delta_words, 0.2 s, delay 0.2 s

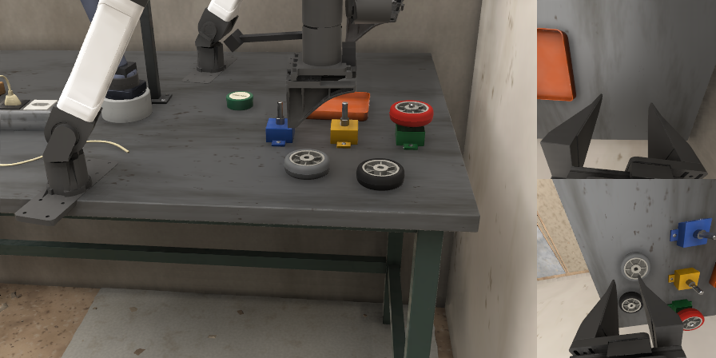R 25 387 928, 0 100 3, 9 -3 100, 36. L 168 392 1377, -9 100 1, 31 2 95, 75. Camera 493, -2 47 88, 100 3 0

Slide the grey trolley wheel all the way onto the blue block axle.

R right 19 down 5 away 51 ccw 5 tipright 1
